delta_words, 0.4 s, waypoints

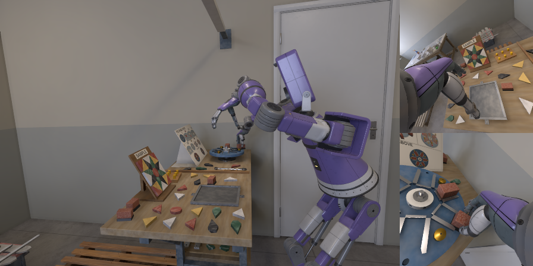R 307 383 1830, 0 100 0, -31 0 95, 27, tips 14 24 124, 23 66 125, 6 67 125, -10 43 56. L 121 137 1157, 0 100 0, 99 0 14, 96, tips 15 12 123, 21 -106 124, 4 -106 125, -13 -107 122. Base. Camera 480, -1 15 99, 100 5 0

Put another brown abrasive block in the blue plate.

R left 10 near 3 close 15t503523493i499488497m500489496r500500500 L right 0 B500500500
